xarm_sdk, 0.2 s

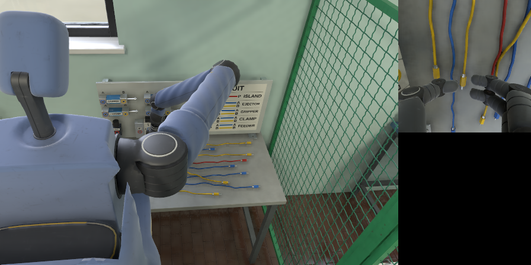R 774 -181 39, -1 14 -99, -100 1 1, 22, tips 0 -23 159, 15 21 160, -15 21 160. Base. Camera -428 -253 1289, 73 -11 -68, -11 -99 5
arm.set_servo_cartesian([773.9, -181.2, 39.5, 179.6, 7.9, -90.8])
arm.set_gripper_position(124)
arm.move_thumb(0.0, -23.3, 158.9)
arm.move_index(15.2, 21.5, 160.4)
arm.move_middle(-15.2, 21.5, 160.4)
base.move(0.0, 0.0, 0.0)

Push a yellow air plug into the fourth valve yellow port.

arm.set_servo_cartesian([776.9, -179.0, 20.5, 179.7, 7.9, -90.8])
arm.set_gripper_position(126)
arm.move_thumb(0.0, -23.5, 159.0)
arm.move_index(15.2, 21.7, 160.5)
arm.move_middle(-15.2, 21.7, 160.5)
base.move(0.0, 0.2, 0.0)
